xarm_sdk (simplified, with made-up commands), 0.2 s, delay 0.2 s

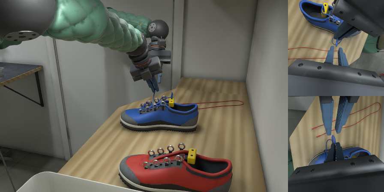R 760 298 119, 31 31 -90, 94 4 34, 4. L 759 350 135, 2 -47 -88, -100 -4 0, 14. Base. Camera 863 -609 467, -15 91 -38, 99 15 -1
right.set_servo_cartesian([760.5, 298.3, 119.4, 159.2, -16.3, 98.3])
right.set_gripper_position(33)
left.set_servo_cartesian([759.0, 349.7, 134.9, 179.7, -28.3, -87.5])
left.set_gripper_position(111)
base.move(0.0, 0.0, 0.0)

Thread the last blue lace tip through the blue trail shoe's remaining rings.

right.set_gripper_position(0)
left.set_servo_cartesian([759.6, 334.4, 119.0, 179.6, -28.4, -86.1])
base.move(-0.1, 0.0, 0.0)
